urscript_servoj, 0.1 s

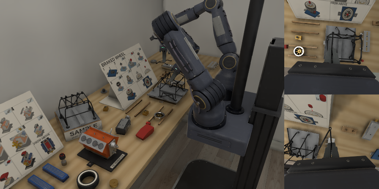R joints 1 29 -2 89 -21 63 -9, 503 -267 164, 0 0 -100, 28 -96 0, 3. L joints -22 41 42 120 -73 62 109, 343 -52 152, 44 -1 -90, -1 -100 0, 3. Torso joints 502. Base. Camera -149 1066 751, 46 -73 -50, -85 -52 -3
servoj([0.0097, 0.5081, -0.0362, 1.5492, -0.3724, 1.0940, -0.1529]) # right
rq_move(248) # right
servoj([-0.3855, 0.7072, 0.7338, 2.0932, -1.2811, 1.0859, 1.9064]) # left
rq_move(248) # left
set_torso([0.502])
set_base([0.000, 0.000, 0.0000])

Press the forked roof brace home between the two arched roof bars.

servoj([0.0100, 0.5087, -0.0362, 1.5484, -0.3722, 1.0944, -0.1532]) # right
rq_move(255) # right
servoj([-0.3870, 0.7242, 0.7179, 2.1004, -1.3047, 1.0720, 1.9249]) # left
rq_move(254) # left
set_base([0.000, 0.000, 0.0001])
